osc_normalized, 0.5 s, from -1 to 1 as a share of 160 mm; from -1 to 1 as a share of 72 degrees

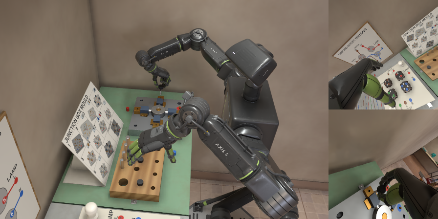R 407 -416 163, 0 1 -100, -88 -47 0, 20, tips 14 31 124, 23 65 125, 6 66 125, -10 43 56, -22 42 51. L 352 389 471, 0 0 -100, -100 0 0, 96, tips 15 12 123, 21 -106 124, 4 -106 125, -13 -107 122, -28 -104 102. Base. Camera 278 1019 1173, 6 -77 -63, -99 -10 3

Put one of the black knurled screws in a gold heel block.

[-0.009, -0.067, -0.097, -0.005, -0.001, 0.023, 0.89, 0.000, 0.000, 0.000, 0.000, 0.000, 0.000, 0.000, 0.000, 0.000, 0.000, 0.000, 0.000, 0.000, 0.000, 0.000, 0.002, 0.000, -0.001, 0.000, 0.000, 0.000, -1.00, 0.000, 0.000, 0.000, 0.000, 0.000, 0.000, 0.000, 0.000, 0.000, 0.000, 0.000, 0.000, 0.000, 0.000, 0.000, 0.000, 0.000, 0.000]
